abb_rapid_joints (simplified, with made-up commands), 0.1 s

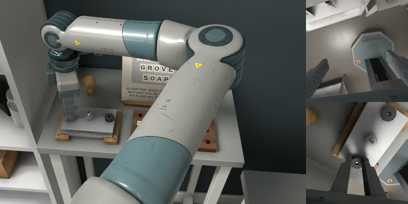R joints 96 23 -100 106 -84 78 -37, 544 -31 952, -4 7 -100, -87 -49 0, 23. L joints -31 140 75 132 140 -82 82, 330 161 1233, 0 0 -100, 0 -100 0, 128. Torso joints 705. Camera 6 -332 1611, 69 9 -72, 19 -98 6
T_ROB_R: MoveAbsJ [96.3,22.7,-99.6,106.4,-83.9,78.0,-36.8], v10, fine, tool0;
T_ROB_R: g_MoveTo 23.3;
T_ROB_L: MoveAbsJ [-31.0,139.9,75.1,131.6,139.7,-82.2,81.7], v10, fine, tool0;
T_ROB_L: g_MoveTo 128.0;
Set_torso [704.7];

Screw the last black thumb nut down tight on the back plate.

T_ROB_R: MoveAbsJ [97.1,23.4,-100.5,108.9,-86.7,75.8,-0.9], v100, fine, tool0;
T_ROB_R: g_MoveTo 0.3;
